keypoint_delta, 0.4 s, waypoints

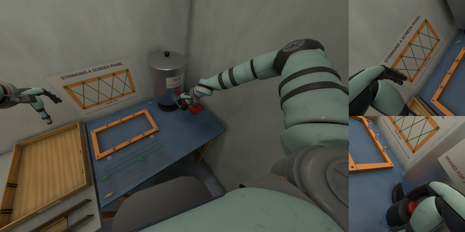R 66 511 481, 0 100 0, -77 0 64, 49, tips 13 9 104, 20 70 105, 6 70 106. L -412 310 264, 0 100 0, 30 0 -95, 81, tips 13 10 103, 18 -89 104, 3 -90 105. Head -17 49. Camera 666, 1 79 62, 100 -2 0

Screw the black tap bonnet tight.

R500500499496501504503501498t500502500i500498500m500498500 L500500500
